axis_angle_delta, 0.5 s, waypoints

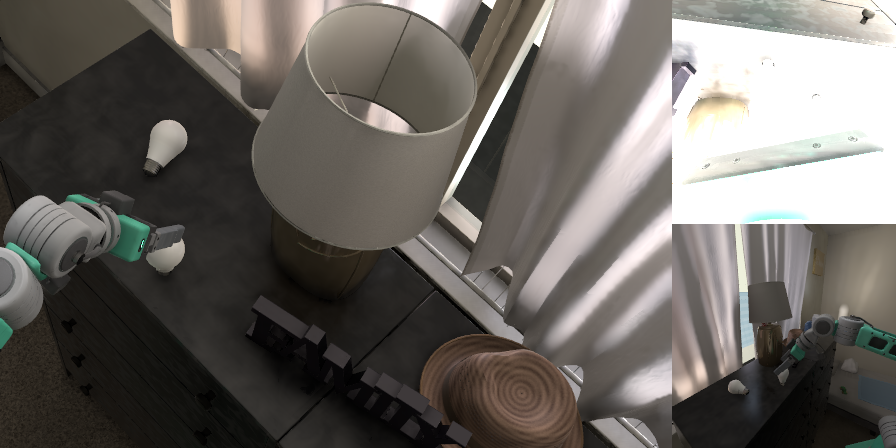R 458 -266 131, 53 -36 -77, 45 89 -10, 85. Camera -161 -346 1271, 48 -15 -87, -2 -99 16

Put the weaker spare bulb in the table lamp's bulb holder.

position: -3.0 -0.3 -0.3; rotation: 0.55 0.76 -0.35 6.9
